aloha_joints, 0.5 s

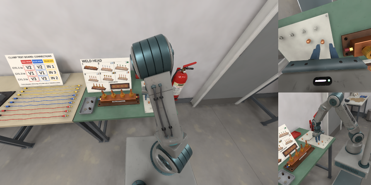R joints -39 26 -37 125 27 36 -9, 455 51 60, 0 0 -100, 14 99 0, 30. Torso joints 497. Base. Head -2 50. Camera 1 147 678, 65 -3 -76, -4 -100 0
[-0.675, 0.462, -0.641, 2.190, 0.467, 0.624, -0.165, 0.27, 0.497, 0.000, 0.000, 0.000, -0.043, 0.866]

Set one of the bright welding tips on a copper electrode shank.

[-0.599, 0.472, -0.573, 2.206, 0.463, 0.579, -0.341, 0.27, 0.497, 0.000, 0.000, 0.000, -0.041, 0.866]
